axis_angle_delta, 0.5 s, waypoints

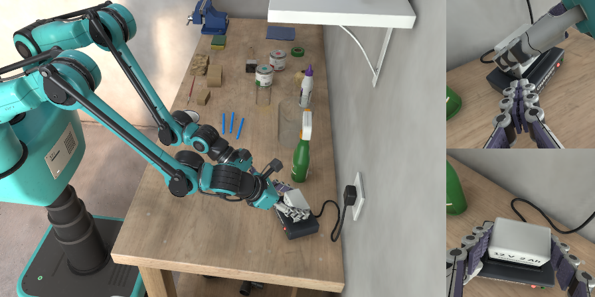R 866 -137 78, 71 33 -62, 42 -91 0, 74. L 804 -99 54, 82 -29 -49, -34 -94 0, 0. Camera 782 -804 895, -12 72 -69, 99 15 -2

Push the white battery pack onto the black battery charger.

right position: 0.0 0.0 0.1; rotation: 0.31 0.95 0.03 0.1; gripper: 9.5
left position: 0.1 0.0 -0.4; rotation: 0.37 0.89 -0.26 0.5
